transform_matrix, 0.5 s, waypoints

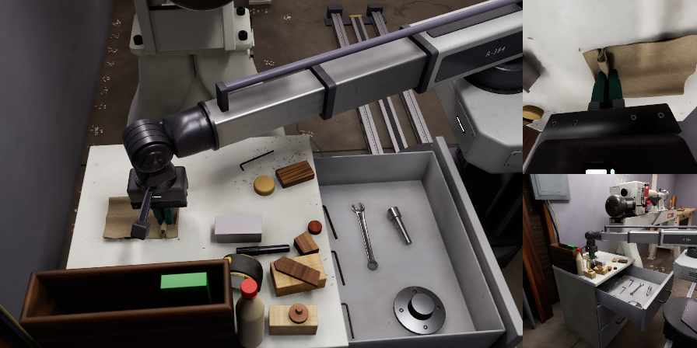R 759 278 634, 0 0 -100, 100 -2 0, 4. Base. Camera 620 808 1383, -5 -63 -77, -100 7 0
matrix: 0.019 1.000 0.000 0.759 1.000 -0.019 0.004 0.278 0.004 0.000 -1.000 0.634; gripper: 0.004
base: 0.000 0.000 0.000

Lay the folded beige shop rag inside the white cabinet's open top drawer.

matrix: 0.019 1.000 0.000 0.759 1.000 -0.019 -0.001 0.278 -0.001 0.000 -1.000 0.653; gripper: 0.000
